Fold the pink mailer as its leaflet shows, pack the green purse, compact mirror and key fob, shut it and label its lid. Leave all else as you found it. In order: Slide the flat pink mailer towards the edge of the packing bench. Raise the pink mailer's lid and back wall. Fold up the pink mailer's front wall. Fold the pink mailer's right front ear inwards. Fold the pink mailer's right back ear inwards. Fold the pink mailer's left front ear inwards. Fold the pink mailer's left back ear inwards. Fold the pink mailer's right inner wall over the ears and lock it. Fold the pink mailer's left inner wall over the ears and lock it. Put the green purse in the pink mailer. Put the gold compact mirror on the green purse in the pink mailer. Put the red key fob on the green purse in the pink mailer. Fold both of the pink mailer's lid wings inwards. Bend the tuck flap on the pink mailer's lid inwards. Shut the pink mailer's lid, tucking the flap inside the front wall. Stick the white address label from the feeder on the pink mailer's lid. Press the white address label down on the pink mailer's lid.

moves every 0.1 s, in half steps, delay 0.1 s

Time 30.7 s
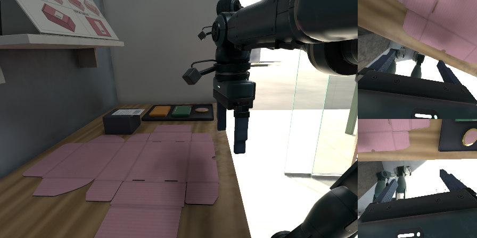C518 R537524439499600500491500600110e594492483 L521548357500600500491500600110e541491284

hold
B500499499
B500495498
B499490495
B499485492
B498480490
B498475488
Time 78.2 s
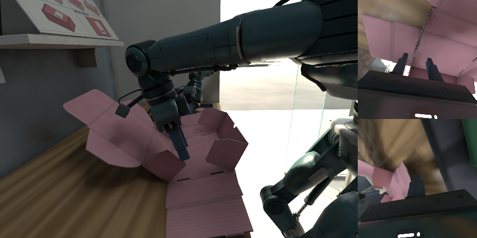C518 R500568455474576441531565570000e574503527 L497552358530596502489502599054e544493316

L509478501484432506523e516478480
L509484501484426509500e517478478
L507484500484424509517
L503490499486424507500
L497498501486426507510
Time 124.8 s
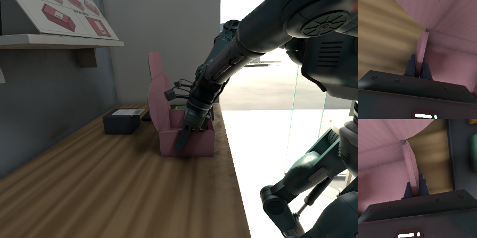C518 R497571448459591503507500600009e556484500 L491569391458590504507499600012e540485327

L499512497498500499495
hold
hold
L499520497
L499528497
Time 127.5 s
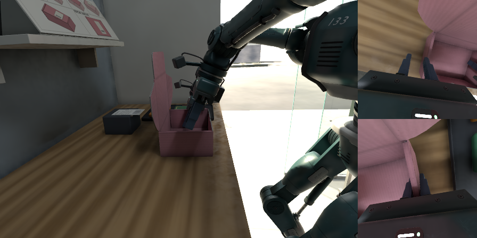C518 R497572448460592503506500600013e556484500 L500546378460592502505499600027e550474314

L492494376498466499500
L491502373498462496500
L491504373498462496500e548538446
L490504375497462498500e551532450
L490506375498462499500
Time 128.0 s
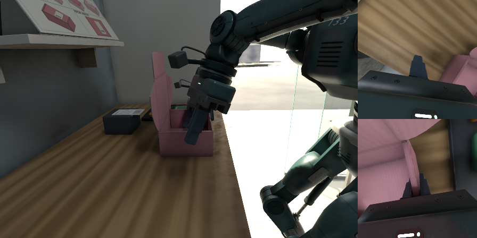C518 R497572448460592503506500600013e556484500 L498545341463592488471501596000e568481293

L489504377498462499500e543534464
L490504375497460498500
L493504375497460498500
L492504376497462498500
L492504376497462498500
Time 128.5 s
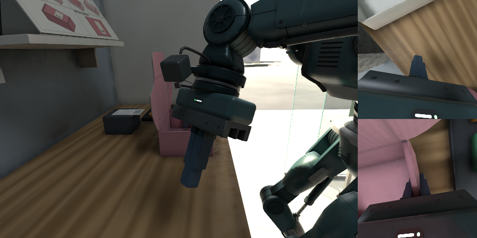C518 R497572448460592503506500600013e556484500 L497546308472592475439503579000e578489285

L492504376498462499500
L492504376498464499500
L490508378498472499500
L487516383498482499500
L484542395498492499500e489500505
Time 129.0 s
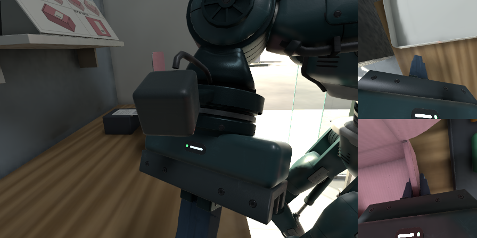C518 R497572448460592503506500600013e556484500 L496547278481593468420505560000e580491284

L479566413e478514507
L483578450e478522507
L493580486500500500500
L498550513
L503518524
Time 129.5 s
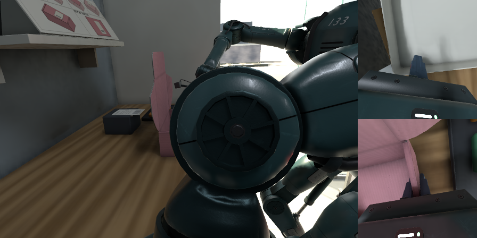C518 R497572448460592503506500600013e556484500 L494564263482593467419505558000e577495285

L504502529499498502500
L502502533500496500500
L500502539500492500500
L498502547500490500500
L498502554500488500500
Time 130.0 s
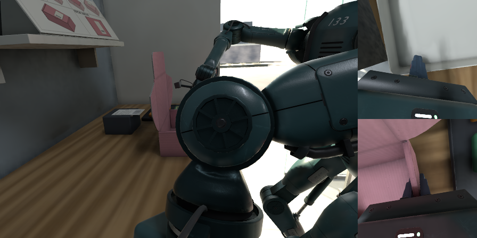C518 R497572448460592503506500600013e556484500 L495564273483592465416505554000e576495286

L498502557499486497500
L496502555499486497500
L496502553500488500500
L498502542500490500500
L497502529500492500500
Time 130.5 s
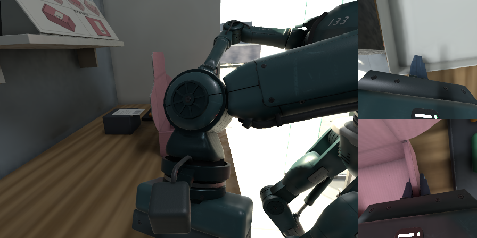C518 R497572448460592503506500600013e556484500 L494564286487592464411505545000e572494288

L494494508
L494480491e503490499
R496514502 L497444491e509478497
L500416500
L499436504
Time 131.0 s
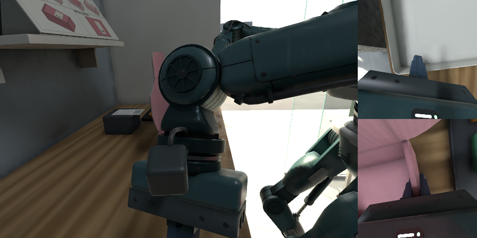C518 R497572448460592503506500600013e556484500 L494556287488592463410505542000e571491289

hold
L498502499
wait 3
L496502502
L496504502
hold
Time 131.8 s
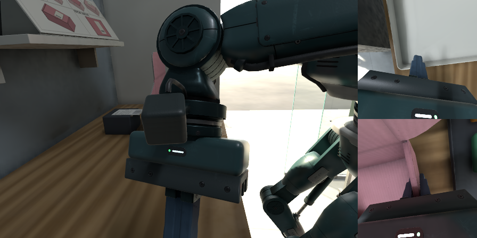C518 R497572448460592503506500600013e556484500 L494550288488592463410505542000e572489288

hold
hold
R497506501500500500513 L499482526500500500540
R500492500500500500521 L502462554501500498540
R506466499 L500454572506496499540
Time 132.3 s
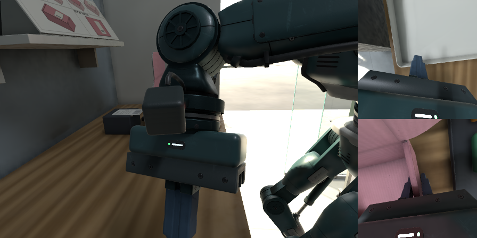C518 R497571448461592502506500600024e556484501 L494548291488592464410505542002e572489289

R516436498 L499460574511492498537
R524410497500504500500 L495468576515490496500
R530402506497510498540 L491472578519488493500
R530416530493532493540 L490472580521486495500
R529440558489554488540e536464532 L490472580522486496500
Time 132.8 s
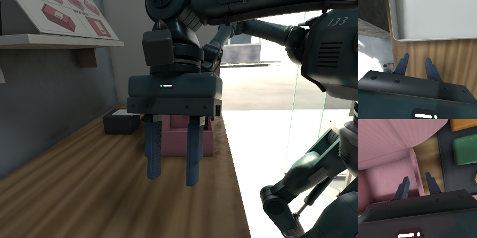C518 R503552449461592503512502599047e561474505 L492539311494597475406503535044e565485294

R524470579486566486540 L488474579522488496500e473480530
R518494592486570486536 L488474579521488495500
R510510596486570486500 L489472581521486495500
R503516596486568486500 L489472581521486495500
R489526589487568487500 L488472579522486496500
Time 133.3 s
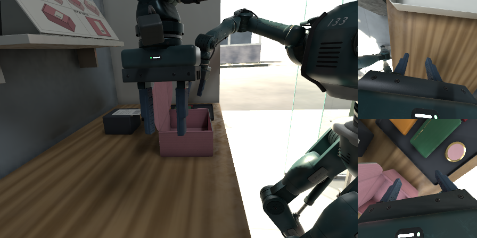C518 R507547471478597509567508574092e570471516 L489531333500600493403501523044e557480302

R474534581487568487500 L488472579521486497500
R464542575487568487500 L488472579519486496500
R458546570485568487500 L487472580521488495500
R454546568485568487500e472540484 L487472580522488496500
R458542563488564489500 L489474574519488496500
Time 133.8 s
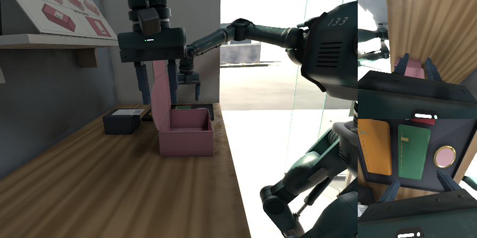C518 R498558493497600503599503513097e567482518 L485523356503599515401502510044e549478313

R474526538493540493500 L493482546514492497500
L498494518
hold
hold
R499500502
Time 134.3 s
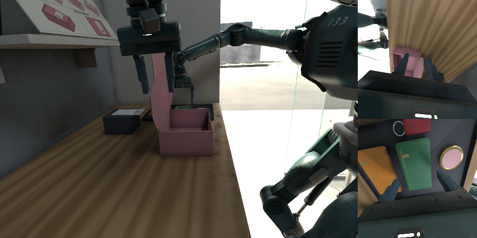C518 R495562498501600499600499495097e564486516 L484521362504598521400502507044e547478316

hold
L501500498
L501498498
hold
hold
hold
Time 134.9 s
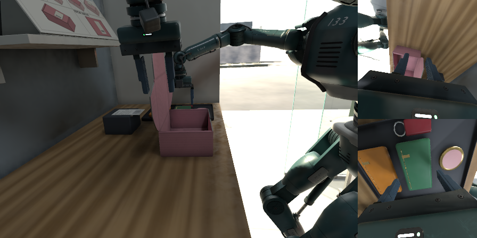C518 R495562498500600500600500495097e565486516 L484520362504598521400502507044e547478316

R503510509500508500503
R506522516500516500500
R505538513 L502500501
R504546505
R502542501
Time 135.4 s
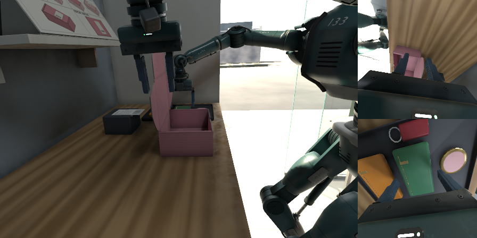C518 R495567500501600499599499488100e565488517 L484520362504598521400502507044e547478316

R500530500
R498516499
R500506500
hold
hold
hold
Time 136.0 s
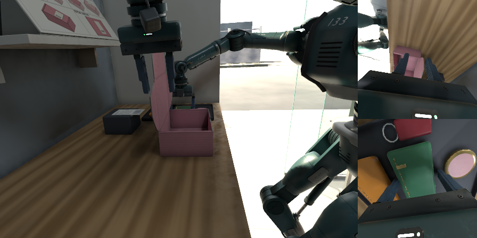C518 R495573500500600500599500488100e564492516 L484520362504598521400502507044e547478315

hold
hold
R501498498
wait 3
R500500500500500500495
hold
R500500500500500500495
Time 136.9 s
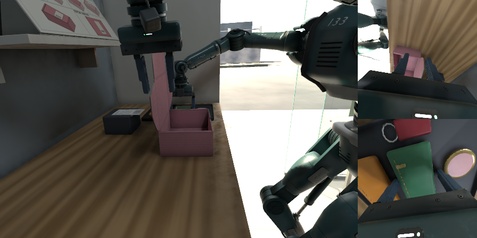C518 R496573500500600500599500488095e564491517 L484520362504598521400502507044e547478315

hold
R500500500500500500495
hold
R500502500500500500495
hold
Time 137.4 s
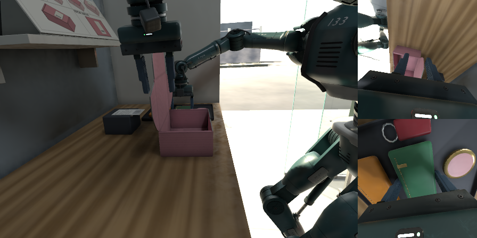C518 R496573500500600500599500488085e564491517 L484520362504598521400502507044e547478315

R500500500500500500495
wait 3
R505452489
R511408469
R524402436
R536432406500498500500e508444491
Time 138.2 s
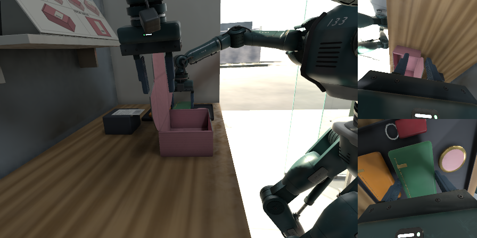C518 R497563497500600500599500488084e566486518 L484520362504598521400502507044e547478315

R540450390500496500500
R538458383500496500500
R527470378499496497500
R512480375
R498492374500498500500e458488423
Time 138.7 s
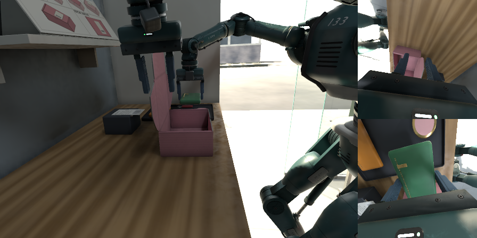C518 R506550469500600500600500491084e565475512 L484520362504598521400502507044e547478315

R489498372499496502500e455494412
R485502372e457502406
R482502372
R482502372
R484502381
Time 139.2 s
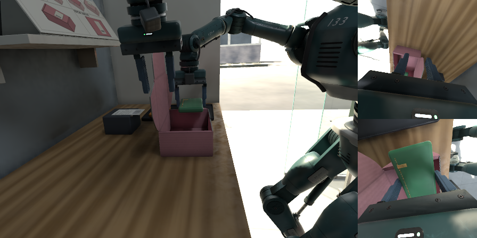C518 R504549432501600500600499493084e552475483 L484520362504598521400502507044e547478315

R493502425500500500505
R497500472
hold
hold
hold
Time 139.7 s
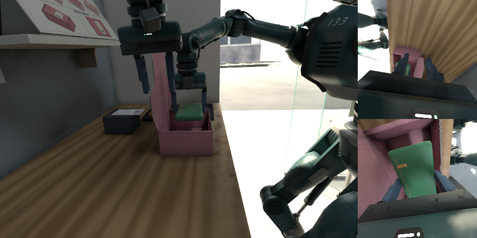C518 R502549419501600500600499493084e550478474 L484520362504598521400502507044e547478315

hold
hold
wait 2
R496516502
R492536504
R496560502
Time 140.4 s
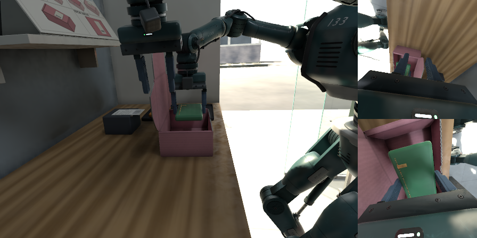C518 R502550419501600500600499493084e550478474 L484520362504598521400502507044e547478315

R500572500
R502578501
R500574500
R500554500e495524489
R500530500
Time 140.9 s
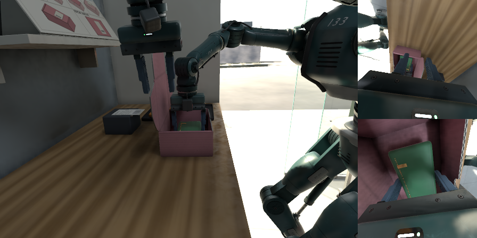C518 R501569420501600500600499493084e548488473 L484520362504598521400502507044e547478315

R500510500
R501504498500500500513
hold
hold
hold
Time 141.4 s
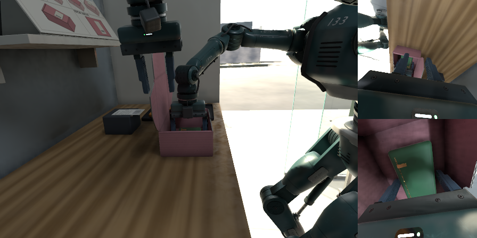C518 R501573419501600500600499493097e548490472 L484520362504598521400502507044e547478315

hold
hold
R502450501
R503402507
R504386529
R511408556500500500495 L500500500
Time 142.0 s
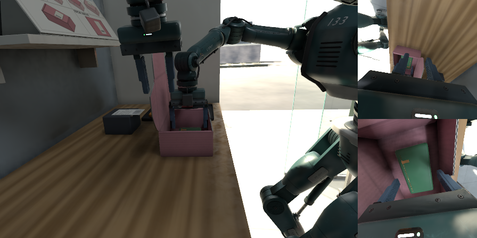C518 R502557422500600500600500493097e550481476 L484520362504598521400502507044e547478315

R513444588
R516476609500498500500
R518494620500488500495e538484598
R518498620499476497500e541490590
R518502620501468498495
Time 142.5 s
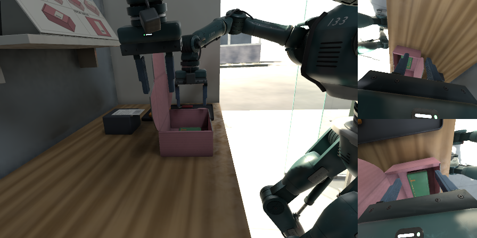C518 R506549446499600500600501499087e556474495 L484521362504598521400502507044e547478315

R521506620501466498500
R527516617500464500497
R532524613500462500500
R537534609500462500500
R541538607501464498500e559520563
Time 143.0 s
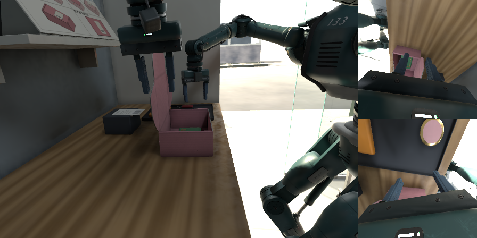C518 R512553477500600500595500531079e569477518 L484520362504598521400502507044e547478315

R542542606501464498500e562528561
R540538599500466500500e560544557
R525524563500478500500
R509508523
hold
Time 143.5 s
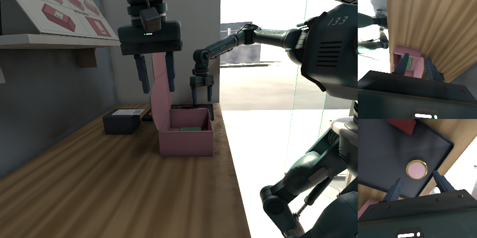C518 R521562500500600499583500555079e585485534 L484520363504598521400502507044e547478315

hold
R499502502501522498500
R499504502500544500500
R499506502500554500500
R501506503500556500500
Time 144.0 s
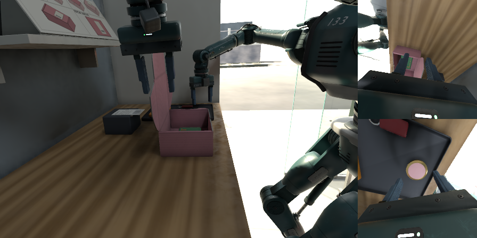C518 R520562500500600500593500537079e584485533 L484521362504598521400502507044e547478315

R499506502500554500500
R500506500500554500500
R500504500501554498500e499492497
R500504500501554498500
R499504502502554501500e499510502
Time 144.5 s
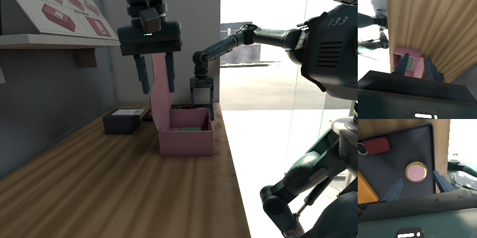C518 R520563500501600500599499488079e584485533 L484521362504598521400502507044e547478315

R499506502502554501500
R501506503500554500500
R500506500500554500500
R500506500500554500500
R499508502500550500500
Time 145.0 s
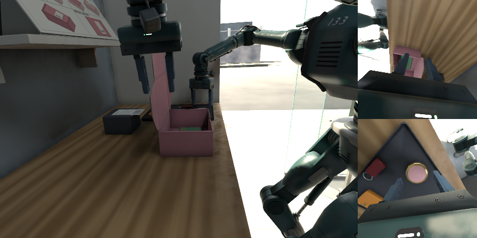C518 R520565501500600500581500442079e584487533 L484520362504598521400502507044e547478315

R499520502500532500500
R500532500
R502534501
R502528501
R500516500
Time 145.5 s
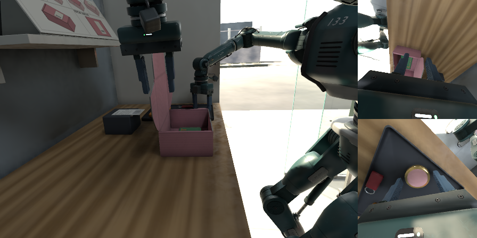C518 R520571501501600500569499427079e583489533 L484520362504598521400502507044e547478315

hold
hold
hold
R500500500500500500495
hold
R500500500500500500495
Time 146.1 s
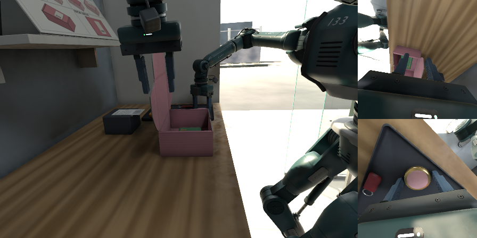C518 R520573501500600500569499427074e582490533 L484520362504598521400502507044e547478315

hold
R500500500500500500495
hold
R500500500500500500495
hold
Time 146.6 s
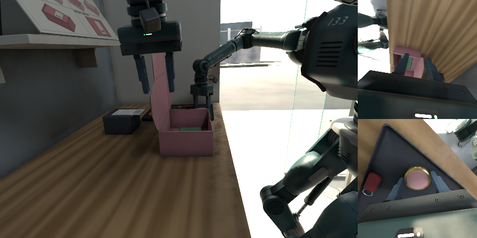C518 R520573501500600500569499427065e582490533 L484520362504598521400502507044e547478315

R500500500500500500495
hold
R500500500500500500505
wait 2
R495452487500496500500
R488408471500492500500
R474406439500478500500e475456473
R462434409500466500500
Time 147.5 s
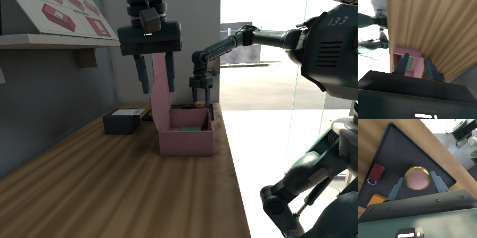C518 R519561497500600500572500430065e583486533 L484520362504598521400502507044e547478315

R456452393500458500500
R457460389500458500500
R462470385500458500500
R468478380499458502500
R477490376499458502500e445494420
